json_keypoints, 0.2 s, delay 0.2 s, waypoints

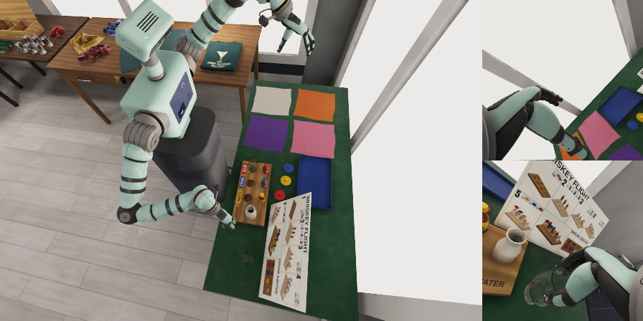R 346 -402 154, 2 -2 -100, 89 -45 2, 43, tips 12 9 105, 18 64 105, 3 65 105. L 508 91 660, 0 0 -100, -100 0 0, 81, tips 13 10 103, 18 -89 104, 3 -90 105. Base. Camera 515 -602 1129, -16 46 -87, 97 22 -6
{"right": {"points": [344.2, -399.4, 273.9, 318.3, -387.5, 153.2, 374.2, -416.0, 154.7], "thumb": [12.5, 9.2, 104.6], "index": [18.1, 64.3, 105.0], "middle": [3.1, 64.9, 105.1]}, "left": {"points": [508.0, 90.9, 780.1, 457.9, 90.8, 660.0, 558.5, 90.8, 660.2], "thumb": [12.7, 10.3, 103.3], "index": [17.8, -89.1, 104.3], "middle": [3.4, -89.6, 105.2]}, "base": [0.0, 0.0, 0.000]}

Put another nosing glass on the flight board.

{"right": {"points": [345.3, -339.4, 276.3, 325.1, -334.1, 155.7, 370.4, -349.3, 156.9], "thumb": [13.9, 27.4, 102.3], "index": [17.6, 54.2, 103.1], "middle": [3.4, 57.7, 103.4]}, "left": {"points": [508.2, 90.6, 780.3, 457.7, 90.8, 660.4, 558.3, 90.8, 660.2]}, "base": [0.2, 0.3, -0.001]}
